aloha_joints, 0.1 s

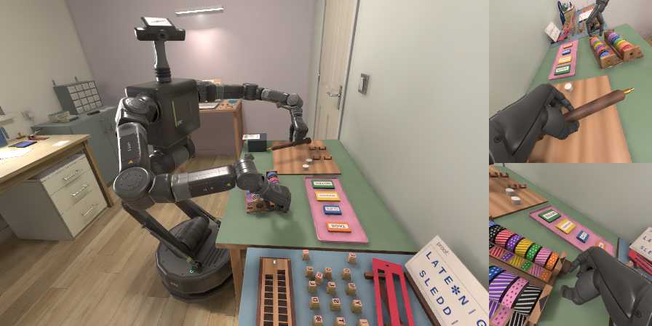R joints 55 46 -55 86 74 -55 9, 559 -206 42, -11 24 -97, 91 42 0, 18, tips 15 24 124, 15 70 126, 7 43 74, -10 40 66, -21 39 59. L joints 80 54 -83 76 116 -60 -36, 535 264 93, -19 -16 -97, -62 78 0, 10, tips 15 -28 124, 15 -63 125, 7 -45 63, -10 -42 56, -22 -42 51. Torso joints 262. Base. Camera 699 -814 547, -34 82 -46, 93 35 -6
[1.401, 0.951, -1.454, 1.334, 2.033, -1.040, -0.625, 0.11, 0.015, -0.028, 0.124, 0.015, -0.063, 0.125, 0.007, -0.045, 0.063, -0.010, -0.042, 0.056, -0.022, -0.042, 0.051, 0.963, 0.811, -0.957, 1.507, 1.294, -0.953, 0.150, 0.19, 0.015, 0.024, 0.124, 0.015, 0.070, 0.126, 0.007, 0.043, 0.074, -0.010, 0.040, 0.066, -0.021, 0.039, 0.059, 0.262, 0.000, 0.000, 0.000]

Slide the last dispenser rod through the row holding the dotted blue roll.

[1.406, 0.915, -1.463, 1.315, 2.086, -1.133, -0.778, 0.00, 0.015, -0.040, 0.121, 0.017, -0.052, 0.122, 0.007, -0.045, 0.063, -0.010, -0.042, 0.056, -0.022, -0.042, 0.051, 0.961, 0.808, -0.958, 1.504, 1.295, -0.951, 0.146, 0.19, 0.015, 0.024, 0.124, 0.016, 0.070, 0.125, 0.007, 0.043, 0.074, -0.010, 0.040, 0.065, -0.021, 0.039, 0.059, 0.263, 0.000, 0.000, 0.000]
